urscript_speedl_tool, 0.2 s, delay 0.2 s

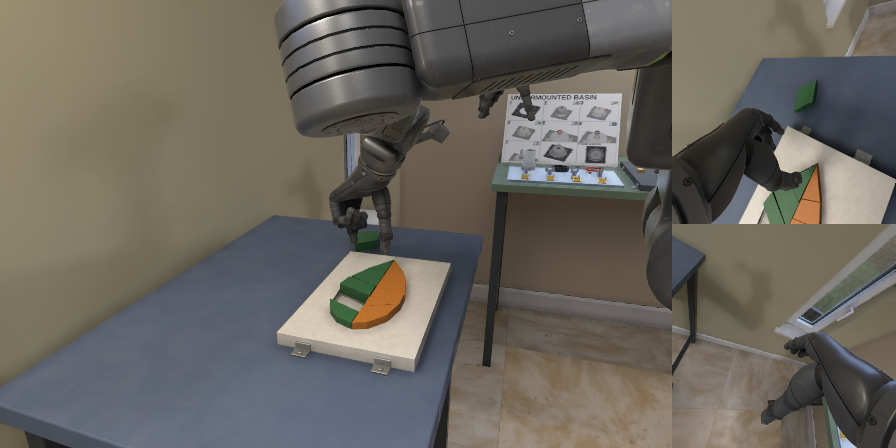R 399 132 1132, 0 100 0, -76 0 65, 96, tips 15 -12 123, 21 106 124, 4 106 125, -13 107 122, -28 104 102. L 44 283 725, 6 99 -9, 57 -11 -81, 44, tips 15 -6 124, 15 -87 125, 6 -43 74, -10 -41 66, -21 -39 59. Camera 1201, -1 33 94, 100 3 0

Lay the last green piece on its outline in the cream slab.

speedl(in_tool([0.000, 0.000, 0.000, 0.00, 0.00, 0.00]), a=5) # right
rq_move(0) # right
set_thumb([0.000, 0.000, 0.000]) # right
set_index([0.000, 0.000, 0.000]) # right
set_middle([0.000, 0.000, 0.000]) # right
set_ring([0.000, 0.000, 0.000]) # right
set_little([0.000, 0.000, 0.000]) # right
speedl(in_tool([0.097, -0.164, 0.028, 0.21, -0.02, 0.43]), a=5) # left
rq_move(138) # left
set_thumb([0.000, 0.000, 0.000]) # left
set_index([0.000, 0.000, 0.000]) # left
set_middle([0.000, 0.000, 0.000]) # left
set_ring([0.000, 0.000, 0.000]) # left
set_little([0.000, 0.000, 0.000]) # left
